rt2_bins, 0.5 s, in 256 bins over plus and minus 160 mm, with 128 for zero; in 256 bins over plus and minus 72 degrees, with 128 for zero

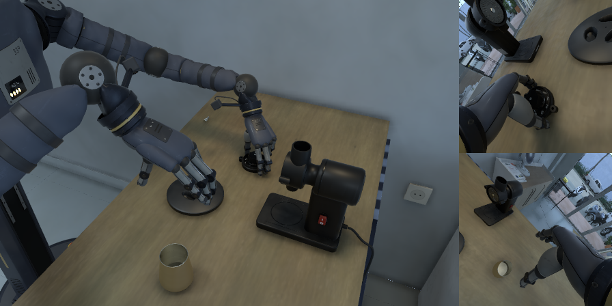R 569 -253 286, 0 0 -100, 100 0 0, 96, tips 15 -12 123, 21 106 124, 4 106 125, -13 107 122, -28 104 102. L 672 168 15, 1 -1 -100, -56 83 -1, 85, tips 15 3 125, 23 -97 126, 6 -98 126, -10 -40 66, -21 -39 59. Base. Camera 730 -697 717, -12 78 -61, 99 17 1

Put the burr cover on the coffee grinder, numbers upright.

0 128 128 128 128 128 128 0 128 128 128 128 128 128 128 128 128 128 128 128 128 128 128 128 128 128 128 128 128 76 128 118 128 128 134 128 128 137 127 128 128 127 128 128 128 128 128 128
